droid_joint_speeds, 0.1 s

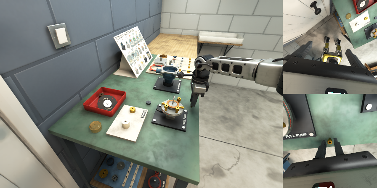R joints 86 64 -101 67 -86 76 -51, 478 -490 36, 0 0 -100, 80 -60 0, 26. L joints 157 22 -124 77 -32 104 -137, 380 136 457, 0 0 -100, 0 -100 0, 110. Torso joints 430. Base. Head -25 36. Camera 119 -37 459, 73 -34 -59, -42 -91 0

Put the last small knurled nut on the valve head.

[-0.01, 0.01, 0.00, 0.02, 0.00, -0.02, 0.01, 0.77, 0.00, 0.00, 0.00, 0.00, 0.00, 0.00, 0.00, 0.00, 0.000, 0.000, 0.000, 0.00, 0.00, 0.00]
